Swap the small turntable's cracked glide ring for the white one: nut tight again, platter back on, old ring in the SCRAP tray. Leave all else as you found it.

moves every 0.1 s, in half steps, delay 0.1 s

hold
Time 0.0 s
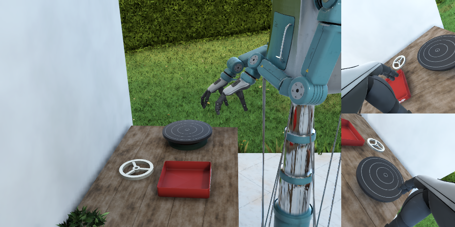C523 R552660653500600500400500492096t515488623i523605624m506606625e641586670 L561638579500600500600500508096t515512623i523394624m506394625e612597513

hold
Li501500500
Li502500500m501500500
Li502500500m502500500
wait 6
Ri501500500
Ri502500500m501500500
Rm502500500
Rm502500500
hold
Ri501500500
hold
hold
Le483496492
Le455488483
Le438478479
Le434474481
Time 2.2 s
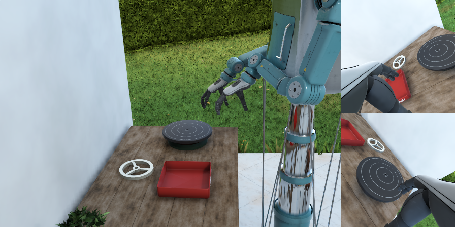C523 R552660653500600500400500492096t515488623i524605624m506606625e641586670 L561638580500600500600500508096t515512623i523394624m506394625e608596511

L500500500e435470485
Le435468489
Le442468494
hold
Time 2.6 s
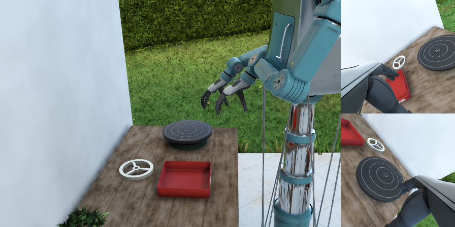C523 R552660653500600500400500492096t515488623i524605624m506606625e641586670 L561638579500600500600500508096t515512623i523394624m506394625e594590508

hold
hold
hold
B502494494
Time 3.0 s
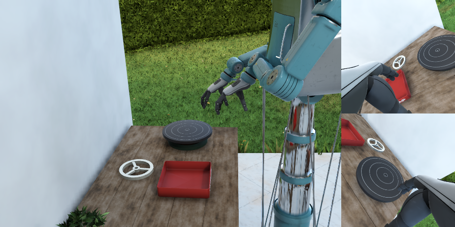C523 R552660653500600500400500492096t515488623i524605624m506606625e641586670 L561638579500600500600500508096t515512623i523394624m506394625e590588508

B505481481
B507466467
B509454456
B511447449
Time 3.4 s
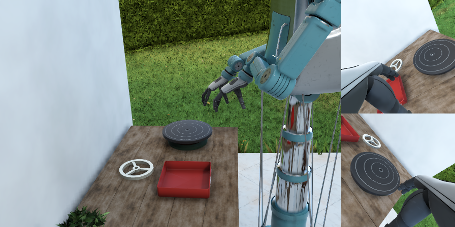C523 R554660663500600501400500497096t515488623i524605624m506606625e644586677 L559638590500600501600500502096t515512623i523394624m506394625e585588518

B511446448
B510451453
B508461462
B505475475
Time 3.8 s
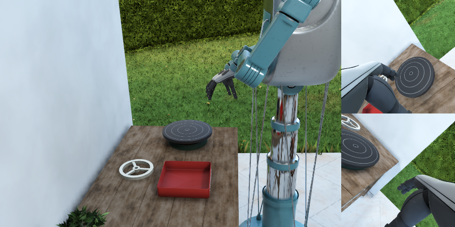C523 R563660698500600500401500513096t515488623i524605624m506606625e655586697 L557638625500600500599500487096t515512623i523394624m506394625e571588548

B502490490
hold
hold
hold
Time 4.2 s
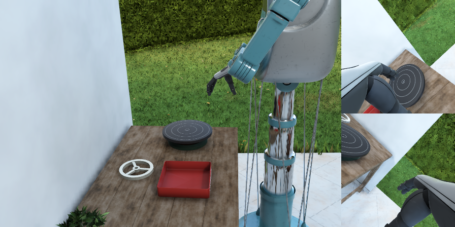C523 R567660709500600500402500517096t515488623i524605624m506606625e658586702 L558638636500600499598500482096t515512623i523394624m506394625e568588558

hold
hold
hold
hold
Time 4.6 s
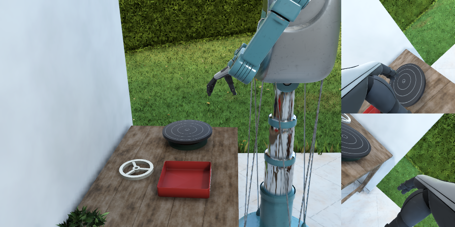C523 R567660707500600500401500517096t515488623i524605624m506606625e658586702 L558638634500600500598500483096t515512623i523394624m506394625e568588557

hold
hold
hold
L496500498500498500500
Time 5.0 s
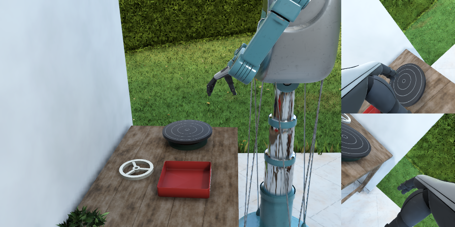C523 R567660707500600500401500517096t515488623i524605624m506606625e658586702 L558638634500600500598500483096t515512623i523394624m506394625e568588557

L485502488498496498500e488492497
L468504479497490494500e475484491
L451502471495484491500e461474488
L436498459495478489500e452466483
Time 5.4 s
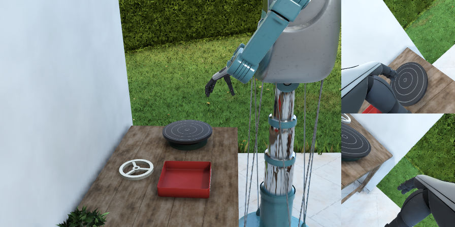C523 R567660707500600500401500517096t515488623i524605624m506606625e658586702 L555638632502600499599498486096t515512623i523394624m506394625e566586557

L423488450495472487500e444454478
L412478441495466485500e438442473
L404464438498458484500e435432471
L400448435500452482500e435422469
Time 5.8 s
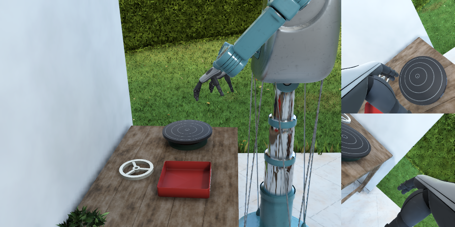C523 R567660707500600500402500517096t515488623i524605624m506606625e658586702 L542637624510599497599490503096t515512623i523394624m506394625e554577552

L400428433502448482500e439412466
L406408436508444483500e446402462
L415394443512440481500e454398461
L427380450516440482500e462396460
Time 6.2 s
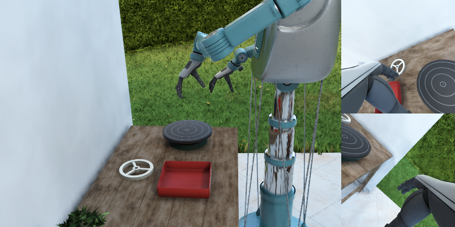C523 R567660707500600500402500517096t515488623i524605624m506606625e658586702 L519622609524597506588476542096t515512623i523394624m506394625e541559545

L440368460520444482500e472396459
L453362467524446484500e484402458
L464362474526450485500e494408459
L476368481526456485500e500416466
